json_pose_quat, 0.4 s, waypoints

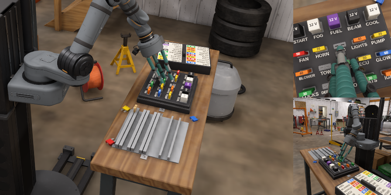R 554 197 64, 51 -9 -86, 27 -93 26, 37. Base. Camera 499 -1274 927, -1 83 -55, 99 8 11
{"arm": {"position": [0.554, 0.197, 0.064], "rotation": [0.091, 0.948, 0.169, 0.254], "gripper": 0.037}, "base": [0.000, 0.000, 0.000]}

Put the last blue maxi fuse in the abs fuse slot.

{"arm": {"position": [0.555, 0.198, 0.070], "rotation": [0.090, 0.949, 0.170, 0.249], "gripper": 0.049}, "base": [0.000, 0.000, -0.001]}
